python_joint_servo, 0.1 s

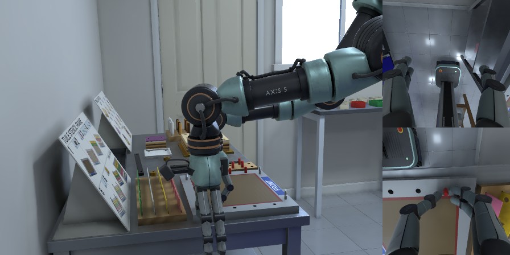R joints 24 4 61 7 -83 -3, 545 -257 44, 2 7 -100, 100 2 2, 16, tips 0 -18 146, 12 16 147, -12 15 147. L joints 50 -18 28 -11 -80 106, 620 53 128, 0 0 -100, 0 -100 0, 126, tips 0 75 145, 12 -74 147, -12 -74 147. Torso joints 932. Base. Camera 731 687 450, -14 -97 -20, -99 15 -3
right.servo_j([0.414, 0.068, 1.056, 0.130, -1.453, -0.058])
right.gripper.move(0.016)
right.move_thumb(0.000, -0.018, 0.146)
right.move_index(0.012, 0.016, 0.147)
right.move_middle(-0.012, 0.015, 0.147)
left.servo_j([0.876, -0.306, 0.492, -0.198, -1.394, 1.845])
left.gripper.move(0.126)
left.move_thumb(0.000, 0.075, 0.145)
left.move_index(0.012, -0.074, 0.147)
left.move_middle(-0.012, -0.074, 0.147)
torso.move(0.932)
base.move(0.000, 0.000, 0.000)

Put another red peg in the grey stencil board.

right.servo_j([0.395, 0.077, 1.162, 0.138, -1.538, -0.049])
right.gripper.move(0.017)
right.move_thumb(0.000, -0.018, 0.145)
right.move_index(0.012, 0.017, 0.147)
right.move_middle(-0.012, 0.016, 0.147)
left.servo_j([0.874, -0.306, 0.496, -0.199, -1.396, 1.844])
